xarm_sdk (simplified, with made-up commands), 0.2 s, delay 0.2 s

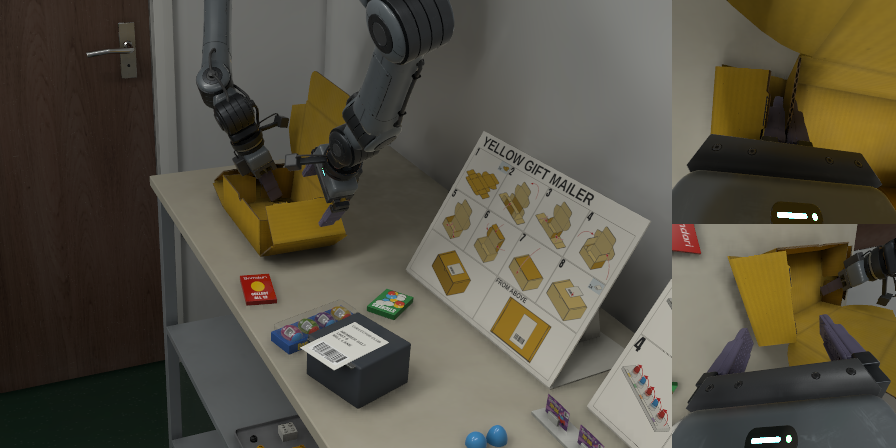R 171 -141 141, -1 66 -75, -3 75 66, 94. L 186 149 24, 42 0 -91, 0 -100 0, 6. Base. Camera -462 -1616 863, 37 82 -44, 92 -40 4
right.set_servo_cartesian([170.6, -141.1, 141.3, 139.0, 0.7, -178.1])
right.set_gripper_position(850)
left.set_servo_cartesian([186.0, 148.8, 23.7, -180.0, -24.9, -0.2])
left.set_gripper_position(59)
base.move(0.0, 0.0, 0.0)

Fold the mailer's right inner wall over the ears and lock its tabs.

right.set_servo_cartesian([173.1, -141.7, 141.1, 138.1, 0.1, -179.3])
left.set_servo_cartesian([182.9, 148.1, 20.2, -179.8, -24.3, -0.7])
left.set_gripper_position(41)
base.move(-0.1, 0.1, 0.0)
